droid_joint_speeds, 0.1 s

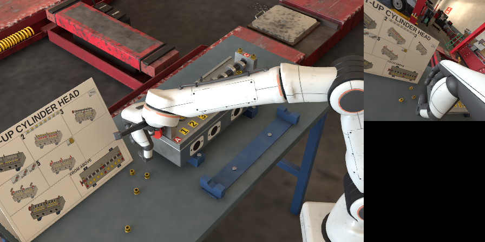R joints 4 14 97 -56 63 57, 664 -139 172, -1 -1 -100, 52 -86 0, 17, tips 24 39 154, 24 94 157, 9 61 105, -14 58 94, -31 55 84. Torso joints 416. Base. Camera 478 805 1178, 5 -73 -68, -100 -7 0

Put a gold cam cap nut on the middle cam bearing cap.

[-0.08, 0.27, 0.19, -0.13, -0.42, 0.52, 0.87, 0.000, 0.000, 0.000, 0.000, 0.000, 0.000, 0.000, 0.000, 0.000, 0.000, 0.000, 0.000, 0.000, 0.000, 0.000, 0.000, 0.000, 0.000, 0.00]
